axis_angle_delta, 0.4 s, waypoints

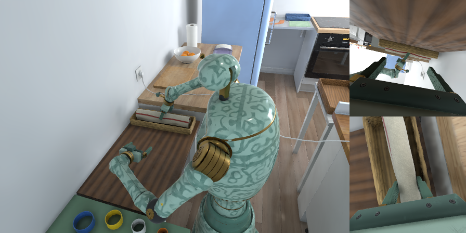R 517 -356 855, 40 1 -92, 2 -100 0, 46. L 500 -4 902, -2 -94 -33, 100 -2 0, 109. Base. Camera -6 738 1754, 29 -74 -60, -94 -33 -5

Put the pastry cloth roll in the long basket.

right position: -0.1 2.1 -1.8; rotation: -0.41 0.82 -0.39 0.3; gripper: 3.6
left position: 0.0 -0.1 0.1; rotation: -0.86 0.17 0.48 0.3
base: 0.0 0.0 0.0
